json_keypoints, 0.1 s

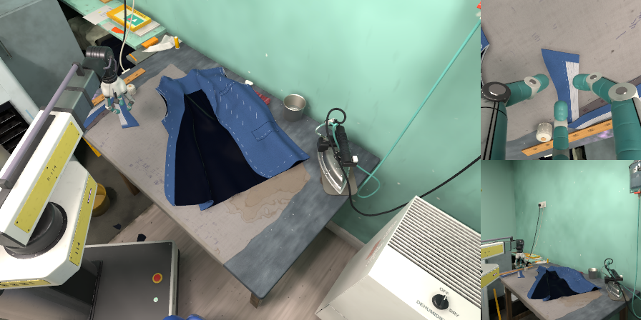R 159 576 907, 1 0 -100, -97 23 -1, 34, tips 0 -25 147, 21 12 146, -22 12 147. Camera 568 -354 1840, 5 56 -83, 100 -7 1
{"arm": {"points": [158.0, 576.3, 1026.6, 185.3, 569.7, 906.9, 133.1, 581.8, 906.3], "thumb": [0.0, -24.9, 146.6], "index": [21.2, 12.5, 146.5], "middle": [-21.5, 12.4, 146.7]}}

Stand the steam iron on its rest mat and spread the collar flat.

{"arm": {"points": [157.9, 576.5, 997.9, 185.5, 569.8, 878.2, 132.8, 582.0, 877.6], "thumb": [0.0, -24.9, 146.5], "index": [21.3, 12.9, 146.5], "middle": [-22.2, 12.6, 146.5]}}
